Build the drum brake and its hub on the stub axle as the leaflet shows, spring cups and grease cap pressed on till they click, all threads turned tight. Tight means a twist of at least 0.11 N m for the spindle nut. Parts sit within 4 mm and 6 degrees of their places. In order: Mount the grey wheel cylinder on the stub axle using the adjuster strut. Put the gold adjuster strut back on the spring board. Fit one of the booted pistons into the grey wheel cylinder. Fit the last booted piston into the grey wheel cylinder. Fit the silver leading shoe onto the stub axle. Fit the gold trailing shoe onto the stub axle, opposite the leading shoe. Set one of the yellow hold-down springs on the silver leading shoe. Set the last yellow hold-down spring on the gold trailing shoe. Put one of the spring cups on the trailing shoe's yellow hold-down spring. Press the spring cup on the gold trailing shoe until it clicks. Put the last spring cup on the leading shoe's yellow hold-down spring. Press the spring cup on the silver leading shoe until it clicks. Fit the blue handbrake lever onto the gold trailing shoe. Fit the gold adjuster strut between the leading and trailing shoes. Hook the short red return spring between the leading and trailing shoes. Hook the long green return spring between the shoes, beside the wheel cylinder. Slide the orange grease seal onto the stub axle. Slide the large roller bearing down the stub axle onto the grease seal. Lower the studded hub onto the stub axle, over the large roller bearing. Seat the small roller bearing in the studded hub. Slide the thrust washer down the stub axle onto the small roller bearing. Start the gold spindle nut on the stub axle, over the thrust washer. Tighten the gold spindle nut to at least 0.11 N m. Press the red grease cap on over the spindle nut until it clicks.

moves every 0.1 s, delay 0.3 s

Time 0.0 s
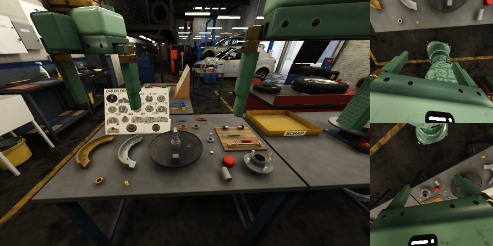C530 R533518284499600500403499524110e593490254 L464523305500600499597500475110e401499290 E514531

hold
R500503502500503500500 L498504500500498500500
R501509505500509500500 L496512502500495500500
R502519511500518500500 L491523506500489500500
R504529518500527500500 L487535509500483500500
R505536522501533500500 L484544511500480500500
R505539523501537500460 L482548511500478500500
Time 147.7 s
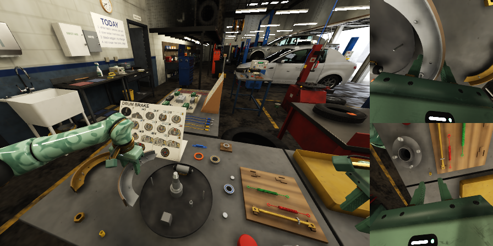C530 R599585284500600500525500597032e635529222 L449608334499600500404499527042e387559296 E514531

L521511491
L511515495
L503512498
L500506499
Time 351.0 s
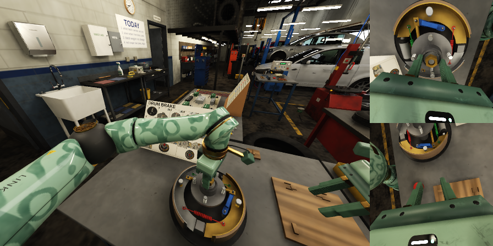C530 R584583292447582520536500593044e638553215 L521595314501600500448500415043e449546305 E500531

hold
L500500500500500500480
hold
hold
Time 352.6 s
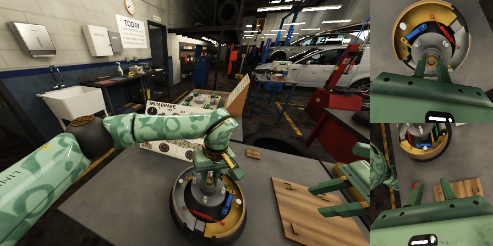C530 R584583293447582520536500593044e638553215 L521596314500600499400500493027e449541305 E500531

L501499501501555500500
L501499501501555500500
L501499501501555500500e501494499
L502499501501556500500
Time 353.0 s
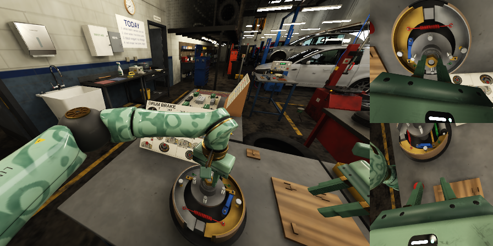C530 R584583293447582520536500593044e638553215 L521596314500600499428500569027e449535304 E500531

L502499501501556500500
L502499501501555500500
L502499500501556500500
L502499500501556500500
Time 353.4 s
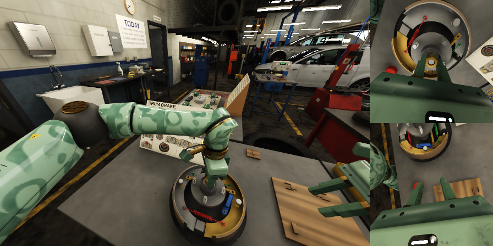C530 R584583292447582520536500593044e638553215 L521595314500600499504501600027e449532304 E500531

L502499500501555500500
L502499500501555500500
L502499499501556500500
L502499499500555500500e500497499
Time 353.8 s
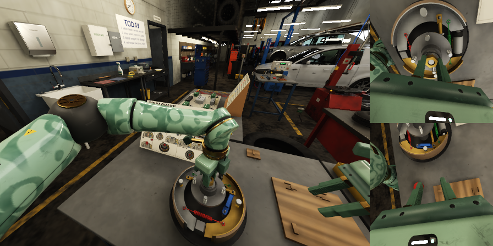C530 R584583292447582520536500593044e638553215 L521596314500600500577501563027e450528303 E500531

L502499499500556500500
L502499499500553500500
L502499499500541500500
L501499499500527500500
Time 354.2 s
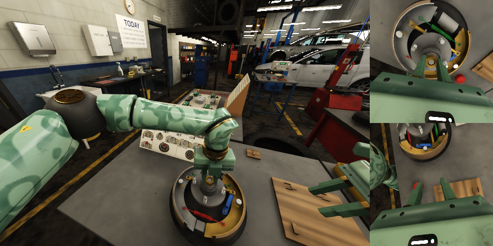C530 R584583292447582520536500593044e638553215 L521595314500600500599500484027e451526302 E500531

L501499498500515500500
L501499498500506499500
hold
L501499498500502500500
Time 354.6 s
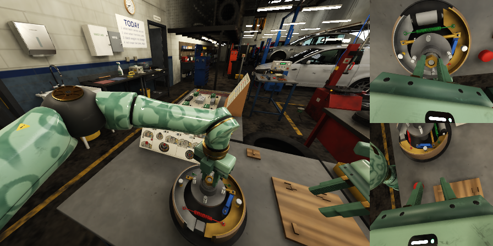C530 R584583292447582520536500593044e638553215 L521595314500600500572500431029e451524302 E500531

L501499498500502500513
hold
L500499499
hold
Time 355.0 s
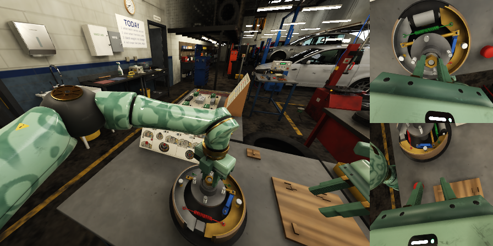C530 R584583292447582520536500593044e638553215 L521595314500600500569500428029e451524302 E500531

hold
hold
hold
hold
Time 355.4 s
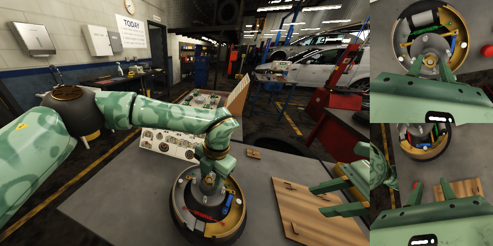C530 R584583292447582520536500593044e638553215 L521595313500600500568500427042e451524302 E500531

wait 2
R497506495500495500500 L500493500
R494514490500490500530 L499486499
R491524483500483500500 L493479499500498500500
R488532477500476500500 L484476498500496500500
R486538474500472500500 L470482497500492500500
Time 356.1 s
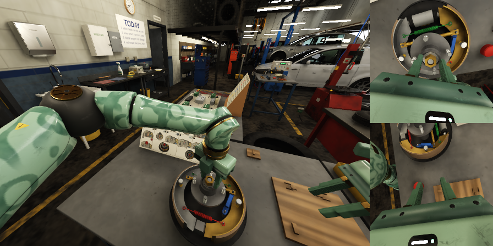C530 R583584291446582519533500594044e638553215 L521594314500600500568500427042e451524301 E500531

R485540472500471500500 L456490495500488500500
R486538472499472500500 L447496495500485500500
R488535475500474500500 L443499494499484500500
R491527481500480500500 L442500494499484500500
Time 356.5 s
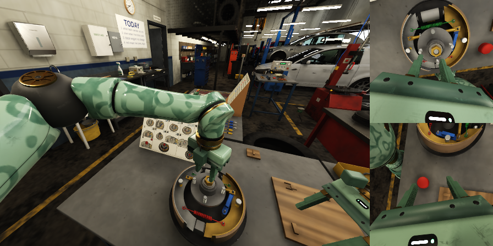C530 R578597283443582500500500600074e638551217 L514585313501600500573500431042e443518300 E500531

R494517487500487499500 L441500494499484501500
R498507494500494499500 L441500493499484501500
L442500493500484501500
R500500500 L442500494500483501500
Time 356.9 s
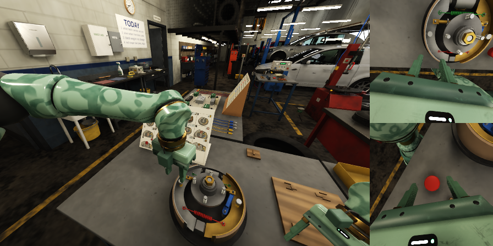C530 R573613272446582479463500593074e639549224 L490584311501600501587499450042e419516297 E500531

R500500500500500500500 L442500494499483501500
L444500494499484500500
L448500494500486501500
L461500495500490501500
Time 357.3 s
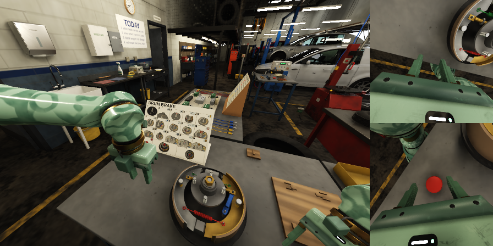C530 R573615271448582476458500591074e639549227 L465584308501600501596499473042e396518286 E500531

L474500497499493501500
L488500499499496501500
hold
hold
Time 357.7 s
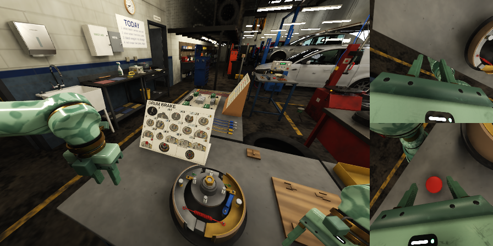C530 R573615271448582476458500591074e639549227 L443584306501600501600499493042e379522271 E500531

hold
L499500500
hold
hold
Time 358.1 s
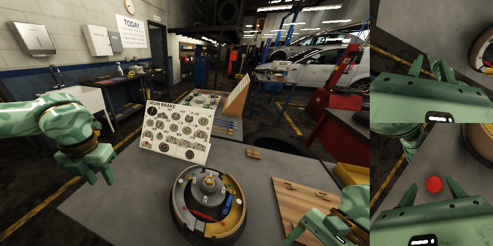C530 R573615271448582476458500591074e639549227 L440584306501600500600499497042e377523268 E500531

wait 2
R497512499
R494524499
R495525499
R498522499500500500500
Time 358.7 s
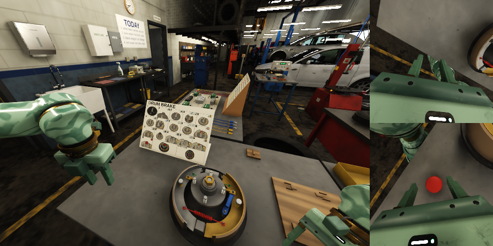C530 R573615271448582476458500591074e639549227 L440584306501600500600499497042e377523268 E500531

R500517499
R500512500
R500506500
hold
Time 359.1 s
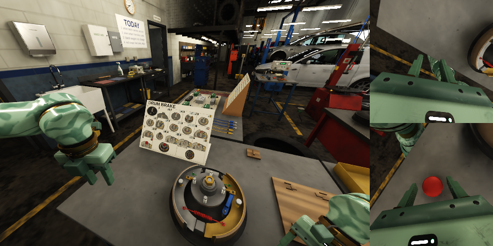C530 R571625271448582475458501591074e639549233 L440584306501600500600499497042e377522268 E500531

hold
R500500499500500500471
hold
hold
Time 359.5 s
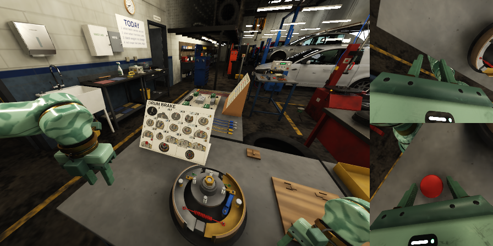C530 R571628271448582475458500591074e639549234 L440584306501600500600499497042e377523268 E500531

R500499500
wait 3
R500493500
R498485501
R492474506500498500500
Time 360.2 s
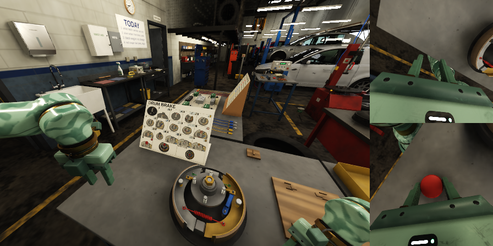C530 R571628271448582475458500591054e638549234 L440584306501600500600499497042e377523268 E500531

R485466513500496500500
R477462519500493500500
R470460524500491500500
R466460527500491500500
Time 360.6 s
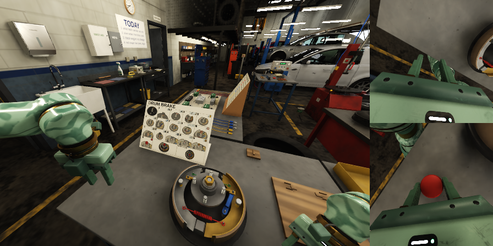C530 R569622272448582475457500590054e638549234 L440584306501600500600500497042e377523269 E500531

R465461528500491501500
R464464528500491501500e475480553
R463466529500490501500 Le500502501
R461467531500489501500
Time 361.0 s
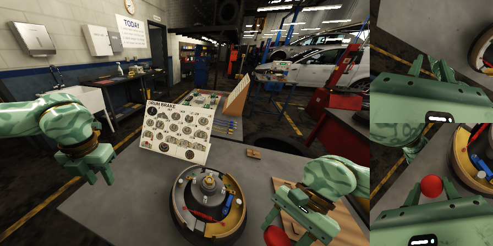C530 R557605282453582469446501584054e635544251 L440584306500600500600500497042e377522269 E500531

R461471532500490500500
R460474533501490500500
R460480532501489501500e453486539
R465493528500490501500e455492532
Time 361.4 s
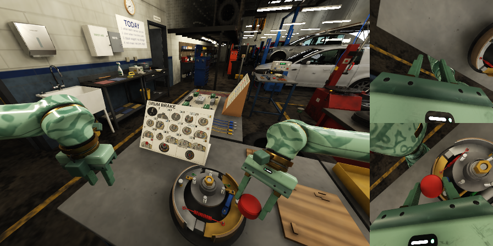C530 R541590295458582461433501574054e622537275 L440585306500600500600500497042e377524269 E500531

R470504524501492500500e460497525
R482510514501496500500
R493511506501498500500
R499508502
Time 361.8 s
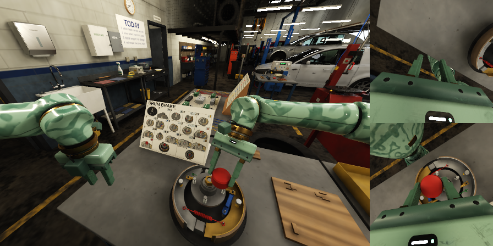C530 R524581309464582454422501562054e602531292 L440584306500600500600500497042e377523269 E500531

hold
hold
hold
hold
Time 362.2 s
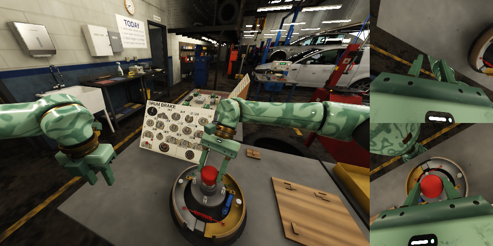C530 R519585313467582453419500559054e594532296 L440585306500600500600500497042e377523269 E500531

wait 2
R501500499
R502502498
R502506498
R501509499
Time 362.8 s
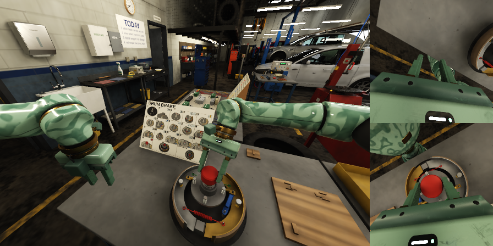C530 R519585313467582454419500559054e595532296 L440585306501600500600499497042e377524269 E500531

R500511500
R500513499
R500511499
R500508500
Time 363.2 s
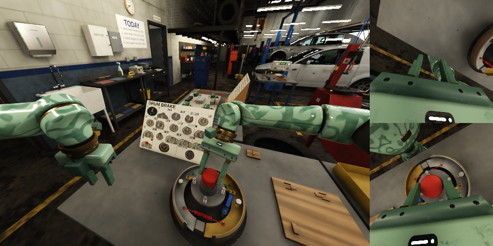C530 R520588313467582454419500559054e595533296 L440585306501600500600499497042e377524269 E500531

hold
R500502499500500500500
hold
hold
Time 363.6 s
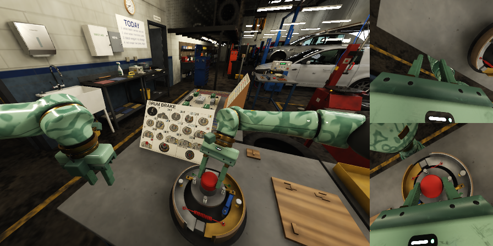C530 R520593313466582454419500559054e595536297 L440585306501600500600499497042e377524269 E500531

R500504499
R500506499
R500509499
R500510499
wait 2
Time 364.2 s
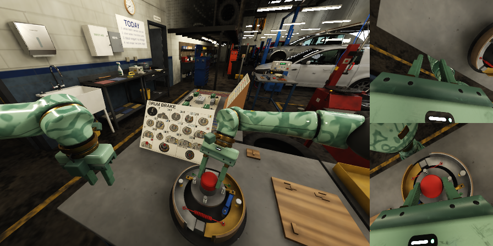C530 R520593313466582453419500559054e595536297 L440585306501600500600499497042e377524269 E500531

hold
R501508499
R501505499
R501503499
R501501499
R501498499
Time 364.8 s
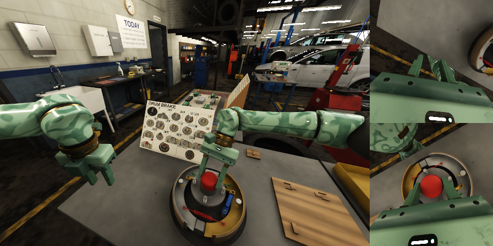C530 R520593313466582453419500559054e595536297 L440585306501600500600499497042e377524269 E500531

R501496499
hold
hold
hold
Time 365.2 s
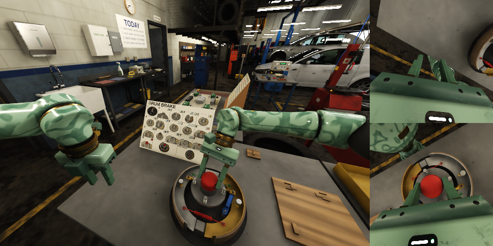C530 R520593313466582454419500559054e596536296 L440585306501600500600499497042e377523269 E500531

R500496500
R500496500500500500510
hold
hold
hold
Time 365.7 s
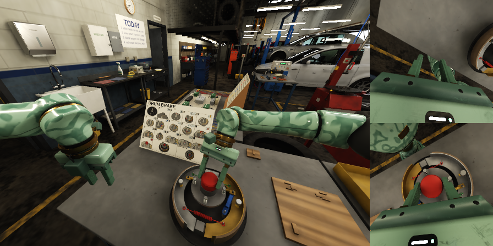C530 R520593313467582454419500559054e595536296 L440584306501600500600499497042e377523269 E500531

hold
hold
hold
hold
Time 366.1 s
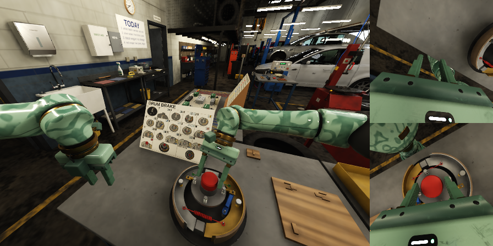C530 R520592313466582454419500559064e595536296 L440585306501600500600499497042e377523269 E500531

hold
R500493499
R501485499
R505476498
R512469495
R526470490
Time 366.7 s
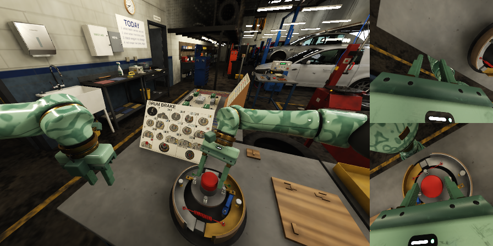C530 R520591313466582454419500559064e595535296 L440585306501600500600499497042e377523269 E500531

R539475486
R546480483
R547483483e533492470
R536488486e524492475
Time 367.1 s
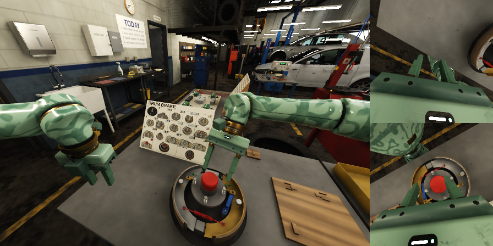C530 R526579311466582454419500559064e601529292 L440585306501600500600499497042e377524269 E500531

R524492491e514495484
R511496496e507501493
Re501501499
R501500499
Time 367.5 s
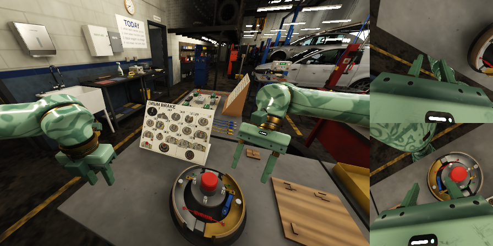C530 R544572304466582455419499559064e615526280 L440585306501600500600499497042e377524269 E500531

R500500499
hold
hold
hold
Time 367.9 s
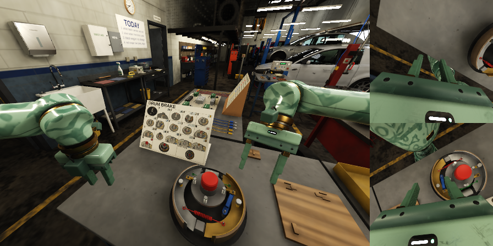C530 R547570303466582454419500559064e617526278 L440584306501600500600499497042e377523269 E500531

hold
hold
hold
hold
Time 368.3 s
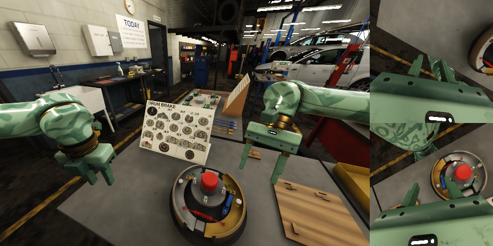C530 R547570303466582454419500559064e617526278 L440584306501600500600499497042e377523269 E500531

hold
hold
hold
hold
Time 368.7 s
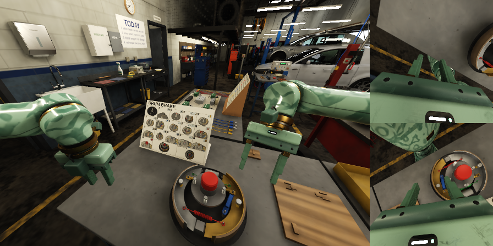C530 R547570303466582454419500559064e617526278 L440584306501600500600499497042e377523269 E500531

done
